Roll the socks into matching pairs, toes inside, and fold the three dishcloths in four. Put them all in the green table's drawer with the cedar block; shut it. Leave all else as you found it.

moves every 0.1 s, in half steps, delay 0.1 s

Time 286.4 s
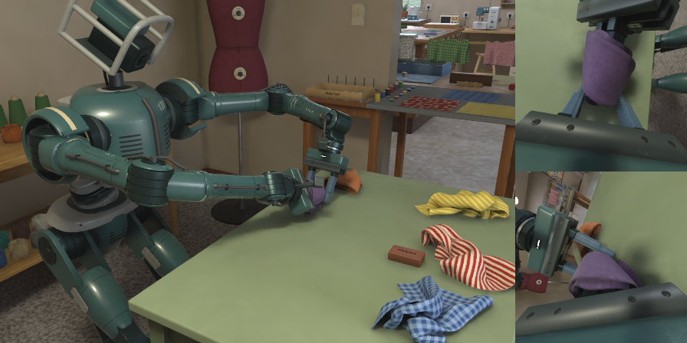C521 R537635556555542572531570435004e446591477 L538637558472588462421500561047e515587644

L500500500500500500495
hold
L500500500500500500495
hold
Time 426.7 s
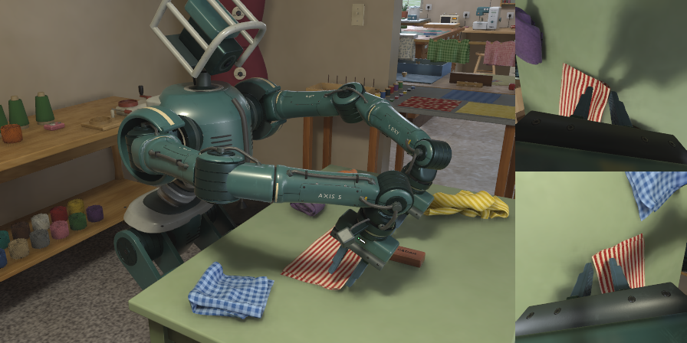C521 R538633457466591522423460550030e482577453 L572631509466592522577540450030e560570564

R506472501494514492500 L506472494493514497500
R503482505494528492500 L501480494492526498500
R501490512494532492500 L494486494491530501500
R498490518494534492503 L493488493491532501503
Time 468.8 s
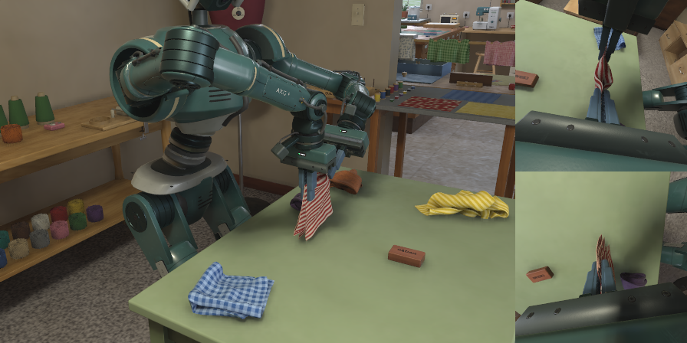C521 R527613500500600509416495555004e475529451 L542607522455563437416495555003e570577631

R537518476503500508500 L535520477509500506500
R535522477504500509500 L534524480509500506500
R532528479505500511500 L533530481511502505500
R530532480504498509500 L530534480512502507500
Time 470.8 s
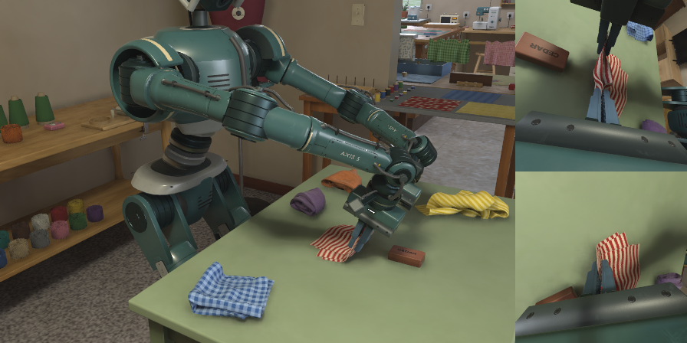C521 R549635486470593522422463551008e496555466 L564630508439565455422463551011e569583601

L498500501500500500500
hold
hold
hold
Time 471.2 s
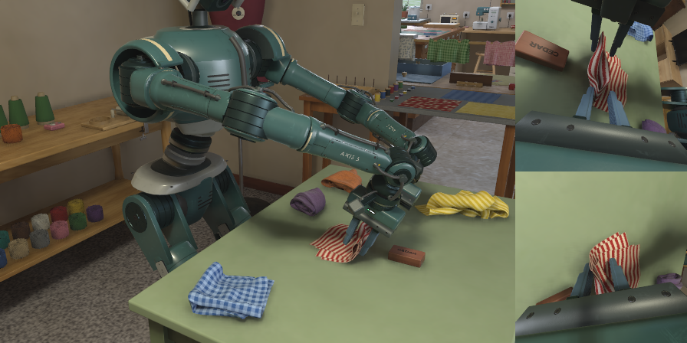C521 R549635486470593522422463551030e496555466 L564630508439565455422463551025e569583601

R500496500 L503498501
R501484497 L509488506
R502468492500500500504e501474497 L518476512500500500505
R504456488e497470495 L522468515
R506450487e497470495 L518468512502500499500
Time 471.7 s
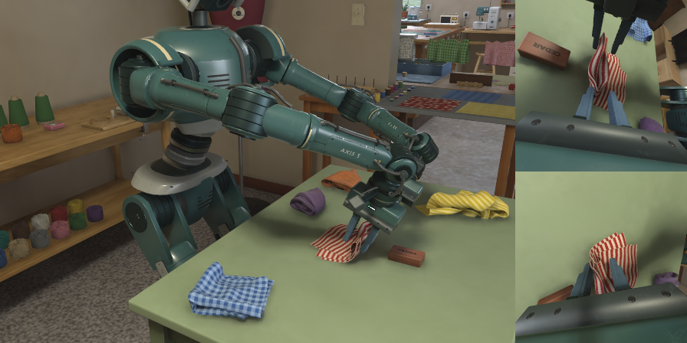C521 R549630484470593522422463551034e496551465 L566627509439565455422463551030e570581603

R503452486 L506474508505496489500
R497458485502498499500 L493482504509492482500
R493464486506498491500 L481484503513490477500
R490470481512498482503 L471486503513490477500
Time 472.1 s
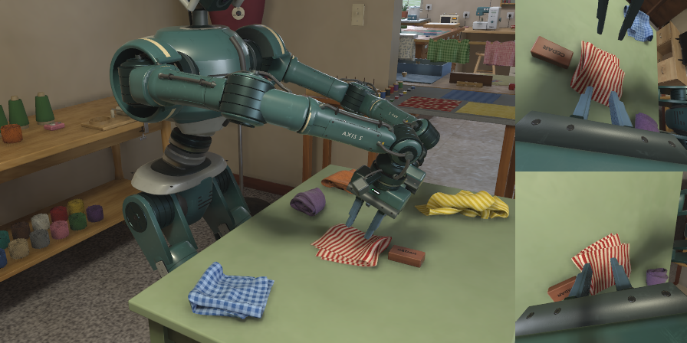C521 R550621481471593523422463550034e493546462 L566622511447573456417467546030e573577607

R483472475515498478500 L459486503513490477500
R476474468515496478503 L455490504513490477500
R473472463516496477500 L451490501513490477500
R467474457516496477500 L448492501513488477500
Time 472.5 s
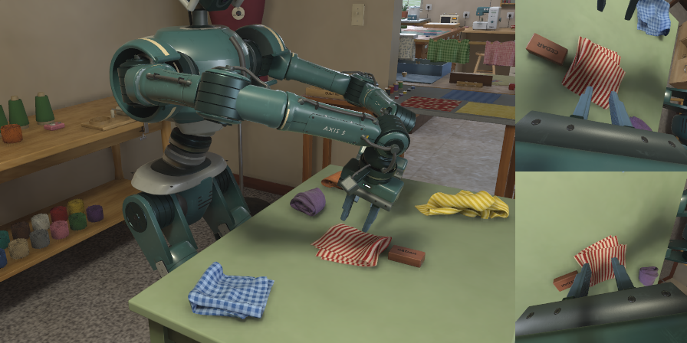C521 R546615476484594532416471545038e479544451 L558619512464585460409479537030e575571608

R465476454517498479500e425496459 L451494499513488477500
R465478454517498479500 L455498496515490478500
R464478452515496478500 L455508489518486481500
R462480453515496478503 L450520483523482485500
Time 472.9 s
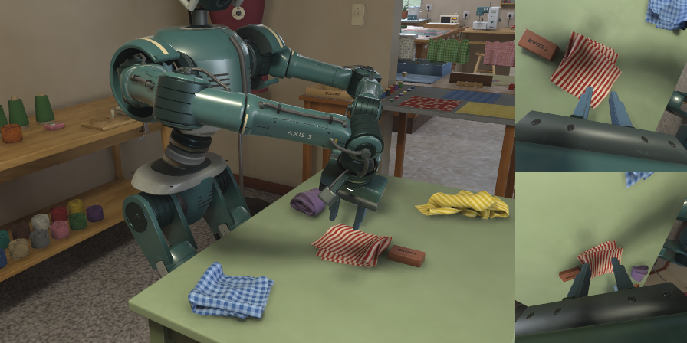C521 R538610466499590543411479540038e463544443 L548619511482593467404491527030e575567600

R464482457515496478500 L449532477524480486500
R468484459517496479500 L446540473524480489500
R472486466517496479500 L446544473524480489500
R478488471515498478500 L452544474526478488500
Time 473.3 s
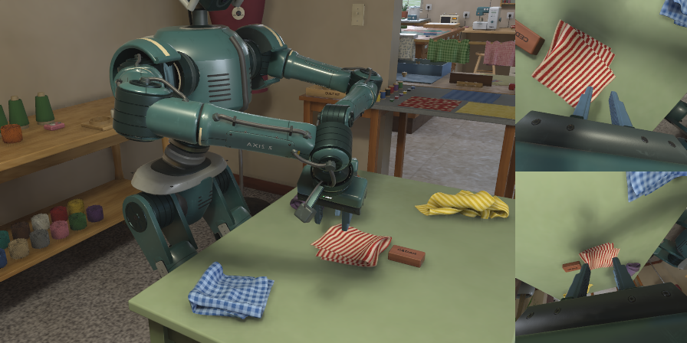C521 R531606457511584554407489535041e450547440 L537626506495598482401497512030e569568582

R485490481515498478500e464508493 L463534481524478486500
R492492488516498480500 L476522489521482488500
R497496495508498487500 L489510495514488493500
L497504499505496497500
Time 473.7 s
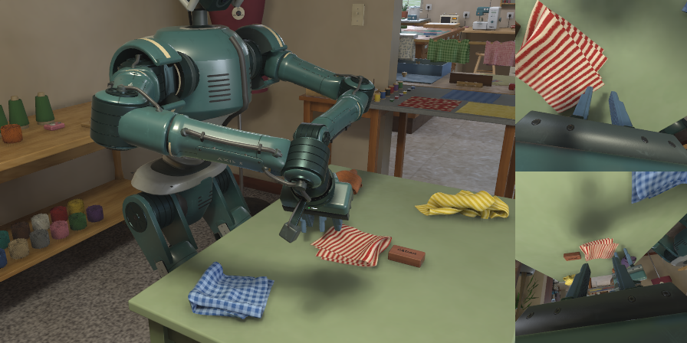C521 R528604454522575563406500533041e444549439 L530632502505600499400505498030e562569568

hold
hold
L501508497
L501518494
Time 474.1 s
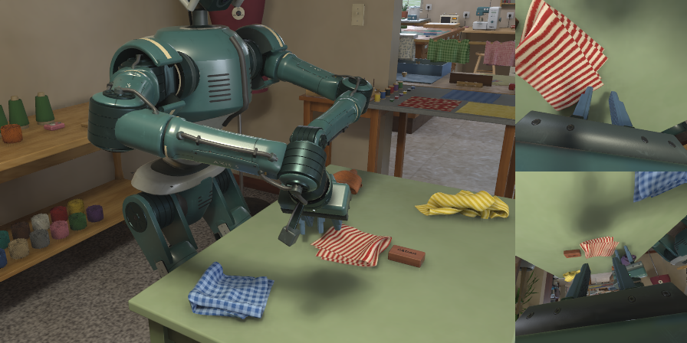C521 R528604454522575563406500533041e444549439 L530633502506600500400506497030e561569568

L503524493
L504526495
L504524495
L502516496
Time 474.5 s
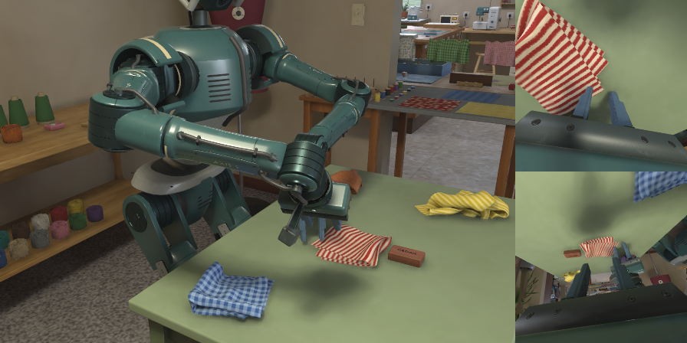C521 R528604454522575563406500533041e444549439 L530638501506600500400506497030e560571568

L501508497
hold
hold
L500500500500500500469
hold
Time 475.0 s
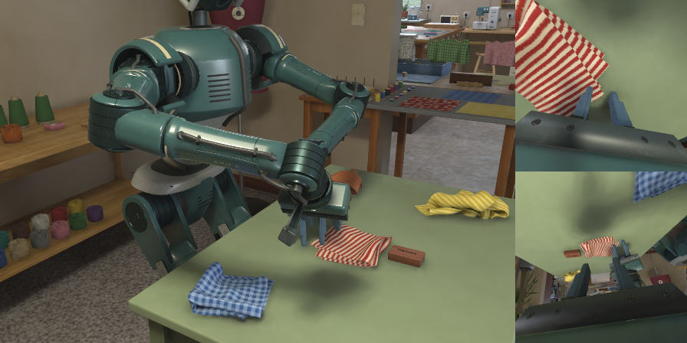C521 R528604454522575563406500533041e444549439 L531639501506600500400506497030e560572567

hold
hold
hold
hold
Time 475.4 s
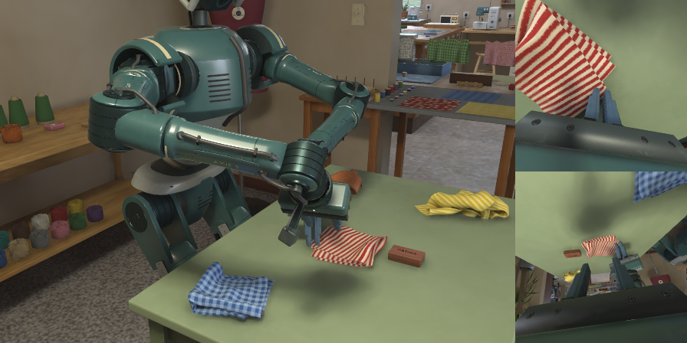C521 R528604454522575563406500533041e444549439 L531639501506600500400506497000e560572567

hold
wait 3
L500490500501500502510
L501482502501500502522
L507482500
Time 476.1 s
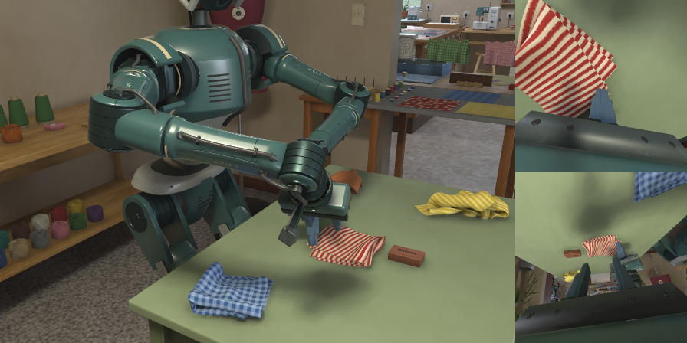C521 R528604454522575563406500533041e444549439 L531638501505600500400505497004e560571568

L512488499500500500520
L514498500
L513504501
L507512500
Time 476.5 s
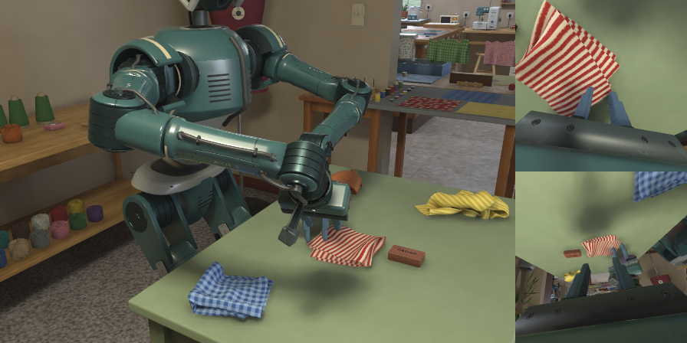C521 R528604454522575563406500533041e444549439 L533636501505600500400505497028e561570568

L503514501
L500514500
L500510500
hold
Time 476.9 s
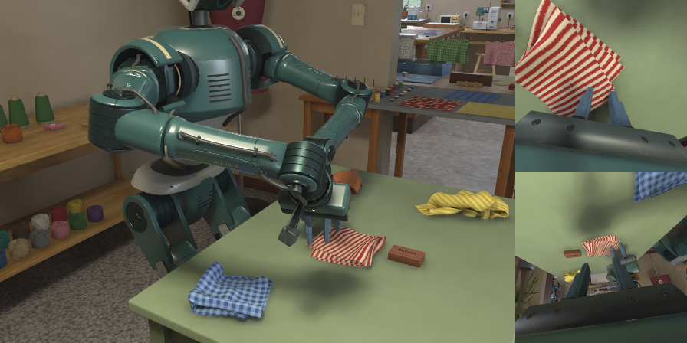C521 R528604454522575563406500533041e444549439 L534639501505600500400505497028e561571569

hold
L500502500500500500490
L500502500500500500490
L500502500500500500490
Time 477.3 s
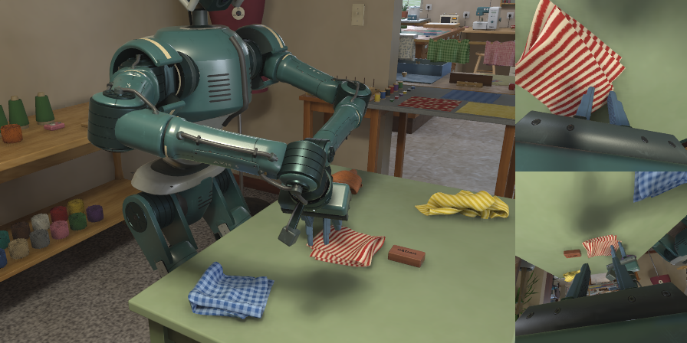C521 R528604454522575563406500533041e444549439 L534639501505600500400505497018e561571569

L498502501500500500491
L498502501500500500491
L500504500500500500495
hold
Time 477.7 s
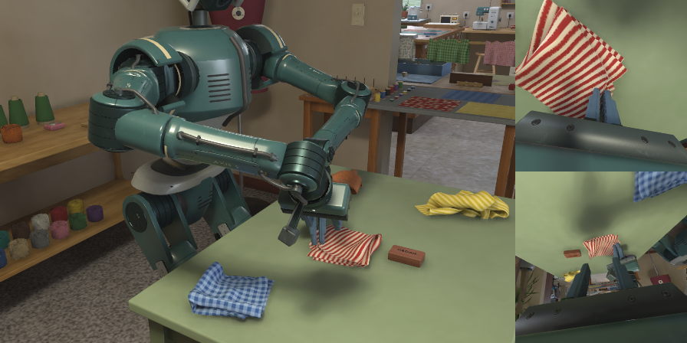C521 R528604454522575563406500533041e444549439 L533639501506600500400505497002e561571569

hold
hold
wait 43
R503498501503500498500 L503484501498490504500
R504498502506498498500 L506464501496480508500
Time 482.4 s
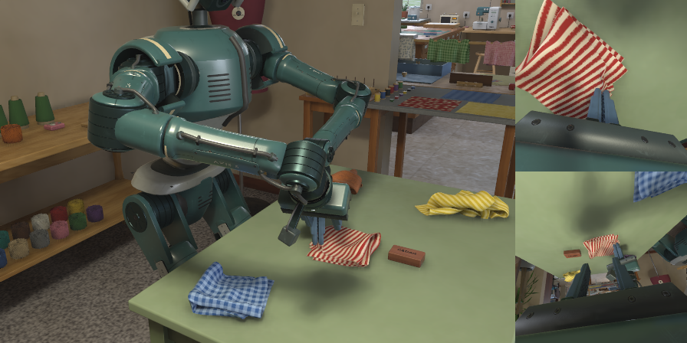C521 R528604454523574563406501533041e444550439 L533638501504600499400504494002e561571569

R505498504 L510446501494476509500
R503496505504498499500 L510436501494476509500
R503496505504498499500 L510432501494476509500
R505496504504498499500 L511428502496476508500
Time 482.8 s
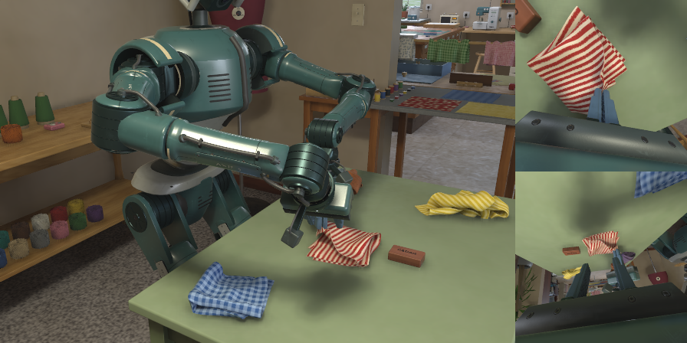C521 R529604455522572566405500532041e446550439 L536625501499600495403497477002e565567573

R506496506503498498500 L513428506496476508500
R506496506505498497500 L518426505494476509500
R507496507 L522424507494474509500
R507496507504498499500 L523420509496474508500
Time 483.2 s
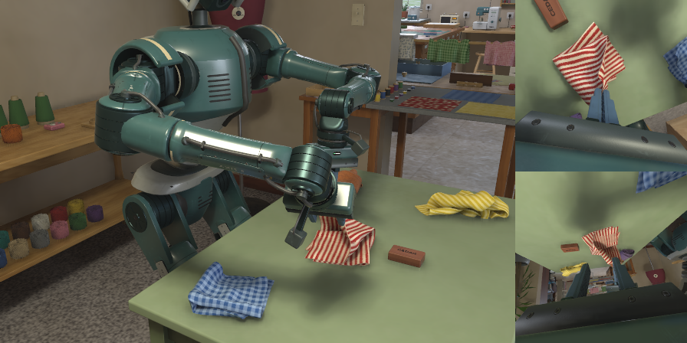C521 R531603456522569569405500531041e447551439 L539609503494599490409490460002e569561578

R507496507504498499500 L526418514496476508500
R510496508506498498500 L529416515494476509500
R512494511506500498500 L530418516494476509500
R514494517506500498500 L532418515496474508500
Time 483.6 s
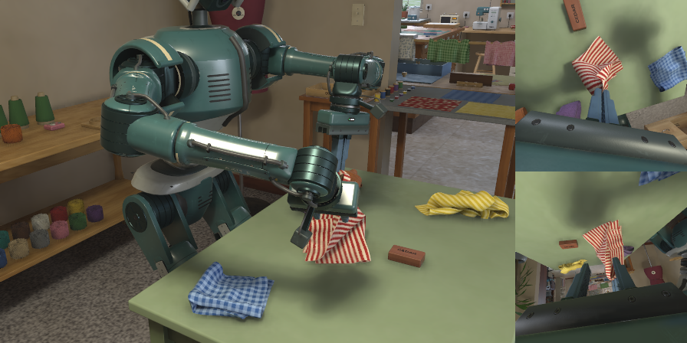C521 R533602458522566572404500529041e449552440 L545592506490598484418483445002e573554584

R519492521505500497500 L531418518496474508500
R522492526505498497500 L531422518494476509500
R527492533506498498500 L531426518494476509500
R529492536e527496504 L528430517496476508500
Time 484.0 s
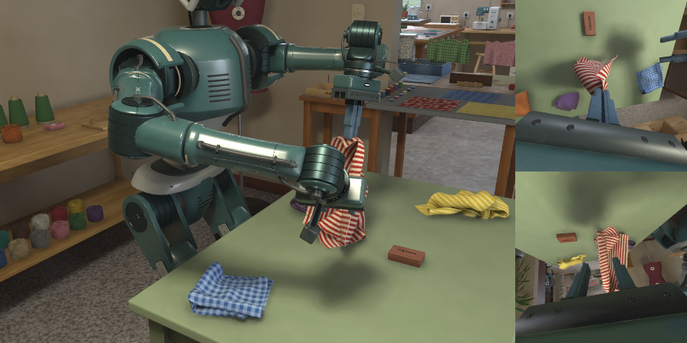C521 R537600463522563574404500529041e452553440 L551575509488597478431475432002e575548590

R531490537506500498500e525494505 L528432520497478507500
R533488538506498498500e529500507 L529432522497482507500
R532490541506498498500e524512508 L531432525497484507500
R531492539506500498500e522518507 L530432528498484508500
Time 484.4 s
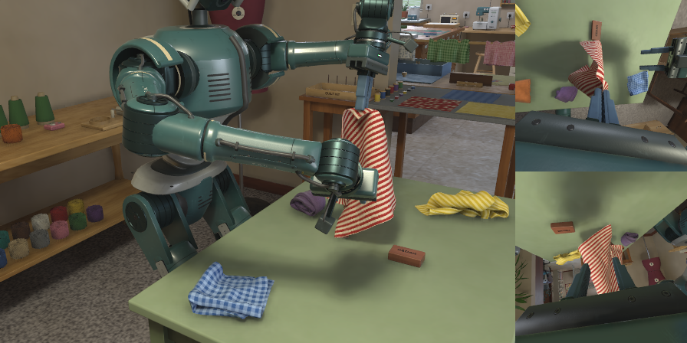C521 R544598472522560577404500528041e458553442 L557560514486595473442470424002e576542595

R530492538506500498500 L530432528498482508500
R528492534506498498500 L529436526498484508500
R524492529506498498500 L527444523497484507500e499470524
R521494524506500498500 L523454521497484507500e498466523
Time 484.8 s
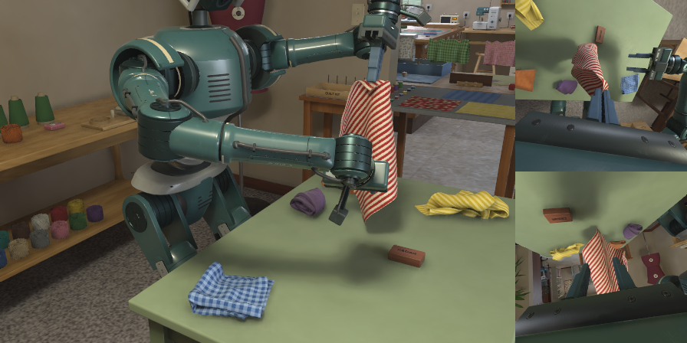C521 R550596479522556580404500527041e463555443 L563547520484594470454466418002e576535600

R514494517506500498500e511518505 L514468514498484508500e498472523
R508496512505498497500e506522506 L511478509498484508500e498480518
R503500505 L505490504e499488513
L503496501e499492506
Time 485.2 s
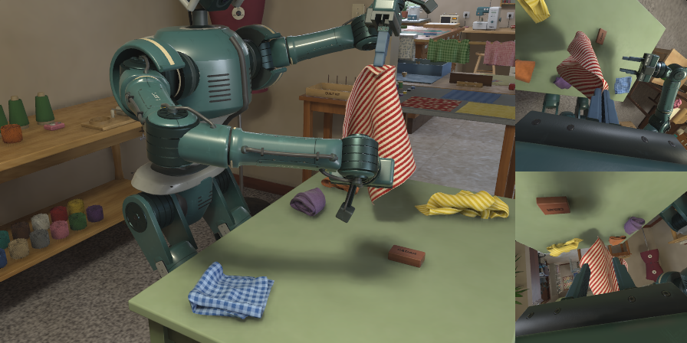C521 R552596482522553582403500526041e465558444 L566542522482593467464463415002e576531604

hold
hold
hold
hold
